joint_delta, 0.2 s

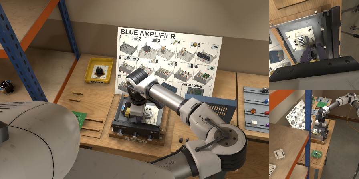R joints 67 100 -98 123 -86 78 -36, 646 -46 69, 0 0 -100, -100 -1 -1, 26. Torso joints 677. Base. Camera 75 -190 961, 61 17 -77, 21 -98 -4

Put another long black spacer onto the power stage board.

R502507511501511506498500
